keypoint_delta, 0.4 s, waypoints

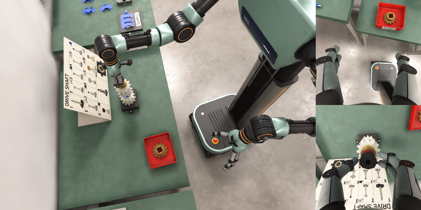R -247 889 523, 0 100 0, 15 0 -99, 47, tips 0 -33 145, 12 31 146, -12 31 147. L 198 952 186, -47 87 -16, -32 0 95, 126, tips 0 75 145, 12 -74 147, -12 -74 147. Base. Camera 1155, -7 92 39, 100 7 0

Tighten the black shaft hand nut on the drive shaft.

R500500500458501463542500539t500504500i500496500m500495500 L500500500 B500500500
